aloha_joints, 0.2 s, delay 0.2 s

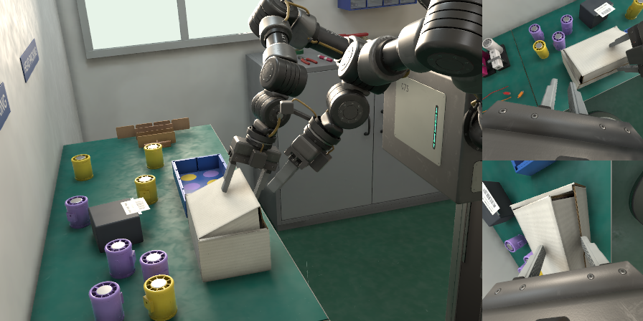R joints 122 3 -118 105 -62 1 101, 556 -50 137, 40 -1 -92, -92 1 -40, 70. L joints 136 28 -117 133 -57 -14 -26, 520 146 236, 63 -20 -75, -55 -80 -24, 22. Torso joints 627. Base. Camera 775 1084 697, -18 -91 -39, -97 22 -7
[2.371, 0.488, -2.044, 2.320, -0.988, -0.246, -0.462, 0.20, 2.126, 0.061, -2.052, 1.839, -1.086, 0.019, 1.760, 0.63, 0.627, 0.000, 0.000, 0.000]

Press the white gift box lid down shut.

[2.370, 0.488, -2.045, 2.319, -0.988, -0.246, -0.463, 0.20, 2.066, 0.066, -2.046, 1.660, -1.092, 0.302, 1.599, 0.67, 0.627, 0.000, 0.000, 0.000]
